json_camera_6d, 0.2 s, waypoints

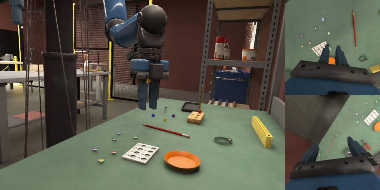R -265 -133 323, -5 98 17, 93 -2 36, 94. L 14 27 551, -5 98 18, 89 -4 46, 23. Camera 229, 5 -98 -17
{"right": {"position": [-0.265, -0.133, 0.323], "rotation": [-0.355, -0.179, 0.918, 0.934, -0.015, 0.358], "gripper": 0.094}, "left": {"position": [0.014, 0.027, 0.551], "rotation": [-0.461, -0.180, 0.869, 0.886, -0.040, 0.462], "gripper": 0.023}}

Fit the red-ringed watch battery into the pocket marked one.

{"right": {"position": [-0.266, -0.134, 0.323], "rotation": [-0.355, -0.179, 0.918, 0.934, -0.016, 0.358], "gripper": 0.094}, "left": {"position": [-0.017, 0.050, 0.525], "rotation": [-0.445, -0.176, 0.878, 0.894, -0.032, 0.446], "gripper": 0.023}}
